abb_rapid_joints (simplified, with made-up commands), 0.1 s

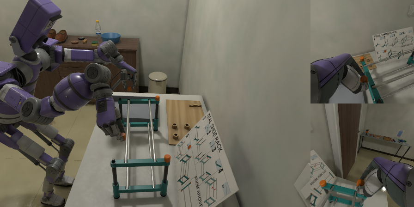R joints 116 35 -40 62 16 -107 88, 679 -419 333, 39 3 -92, 6 -100 0, 10, tips 16 29 124, 16 63 126, 7 44 63, -10 42 56. L joints 111 24 -57 96 51 -90 78, 615 11 278, 8 -38 -92, -98 -20 0, 10, tips 16 -28 125, 16 -62 126, 7 -45 63, -10 -43 56. Torso joints 365. Base. Camera 834 -947 830, -7 83 -56, 99 11 4
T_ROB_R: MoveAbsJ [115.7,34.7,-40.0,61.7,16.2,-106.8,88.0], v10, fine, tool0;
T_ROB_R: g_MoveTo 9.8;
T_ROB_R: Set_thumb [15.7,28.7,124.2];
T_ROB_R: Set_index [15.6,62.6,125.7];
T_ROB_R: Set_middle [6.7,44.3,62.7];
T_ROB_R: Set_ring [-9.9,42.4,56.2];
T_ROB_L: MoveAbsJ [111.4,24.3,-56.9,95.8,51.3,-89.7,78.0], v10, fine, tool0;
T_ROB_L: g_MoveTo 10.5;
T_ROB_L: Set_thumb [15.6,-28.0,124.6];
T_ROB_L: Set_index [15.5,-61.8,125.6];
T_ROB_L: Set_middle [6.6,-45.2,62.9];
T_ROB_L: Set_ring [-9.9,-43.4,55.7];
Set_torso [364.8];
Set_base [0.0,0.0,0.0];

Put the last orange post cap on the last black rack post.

T_ROB_R: MoveAbsJ [114.2,36.0,-39.3,63.9,17.1,-106.5,87.5], v100, fine, tool0;
T_ROB_R: g_MoveTo 0.0;
T_ROB_R: Set_thumb [16.4,39.9,121.5];
T_ROB_R: Set_index [17.2,51.4,122.6];
T_ROB_R: Set_middle [6.6,44.3,62.6];
T_ROB_L: MoveAbsJ [111.1,24.3,-57.0,96.5,51.3,-89.8,78.2], v30, fine, tool0;
T_ROB_L: g_MoveTo 0.0;
T_ROB_L: Set_thumb [16.4,-38.7,122.1];
T_ROB_L: Set_index [17.3,-52.1,123.1];
Set_base [-0.1,0.0,0.0];
